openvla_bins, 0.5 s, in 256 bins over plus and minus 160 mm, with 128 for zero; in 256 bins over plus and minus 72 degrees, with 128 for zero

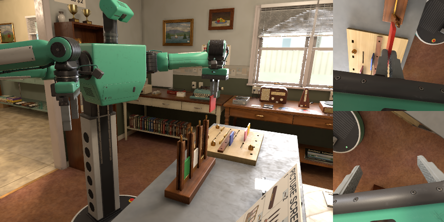R -291 28 701, -1 97 25, 20 25 -95, 110. L 218 -74 1056, -1 97 25, -89 -12 44, 5. Base. Camera 527, 1 -97 -25

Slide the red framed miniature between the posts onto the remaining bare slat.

128 128 128 128 128 128 255 93 142 85 128 128 128 0 128 128 128
